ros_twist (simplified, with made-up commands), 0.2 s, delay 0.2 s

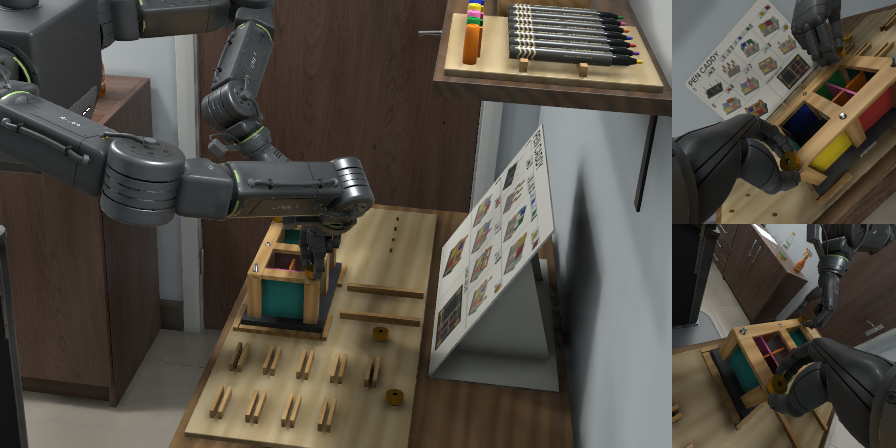R 533 -88 120, 0 0 -100, -40 92 0, 23, tips 12 22 104, 20 58 105, 6 58 105, -8 34 56, -18 33 50. L 444 93 119, -1 -1 -100, -99 11 1, 23, tips 12 -20 104, 20 -55 105, 5 -57 105, -8 -34 55, -18 -33 50. Base. Camera 726 -1442 868, -11 89 -44, 99 14 4

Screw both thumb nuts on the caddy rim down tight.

right_twist: {linear: {x: 0.001, y: 0.000, z: 0.001}, angular: {x: 0.01, y: 0.02, z: -1.84}}
right_gripper: {position: 0.010}
right_thumb: {thumb_x: 0.004, thumb_y: 0.060, thumb_z: -0.014}
right_index: {index_x: -0.005, index_y: -0.030, index_z: -0.004}
right_middle: {middle_x: 0.000, middle_y: -0.032, middle_z: -0.010}
right_ring: {ring_x: 0.000, ring_y: 0.000, ring_z: -0.015}
right_little: {little_x: -0.003, little_y: 0.000, little_z: -0.007}
left_twist: {linear: {x: -0.006, y: 0.002, z: -0.004}, angular: {x: -0.01, y: 0.00, z: -2.01}}
left_gripper: {position: 0.004}
left_thumb: {thumb_x: 0.001, thumb_y: -0.042, thumb_z: -0.014}
left_index: {index_x: 0.000, index_y: 0.017, index_z: -0.006}
left_middle: {middle_x: 0.000, middle_y: 0.018, middle_z: -0.010}
left_ring: {ring_x: 0.000, ring_y: 0.000, ring_z: -0.007}
left_little: {little_x: 0.004, little_y: 0.000, little_z: -0.010}
cmd_vel: {linear: {x: 0.000, y: 0.000}, angular: {z: 0.00}}
